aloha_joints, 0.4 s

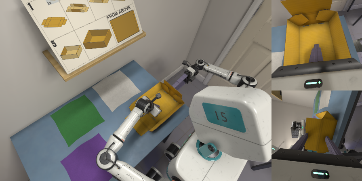R joints 1 84 -10 96 -18 77 -5, 389 -283 82, 9 97 -21, -3 -21 -98, 80. L joints 86 16 -83 99 -85 62 -14, 399 -137 19, -5 -58 -81, -100 9 -1, 0. Torso joints 192. Base. Camera 183 332 969, 36 -41 -84, -73 -69 2
[1.498, 0.273, -1.448, 1.723, -1.488, 1.075, -0.244, 0.00, 0.021, 1.466, -0.173, 1.670, -0.307, 1.340, -0.088, 0.62, 0.192, 0.000, 0.000, 0.000]

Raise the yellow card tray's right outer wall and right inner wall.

[1.493, 0.268, -1.458, 1.716, -1.496, 1.075, -0.245, 0.00, 0.015, 1.553, -0.154, 1.734, -0.345, 1.276, -0.042, 0.62, 0.191, 0.000, 0.000, 0.000]
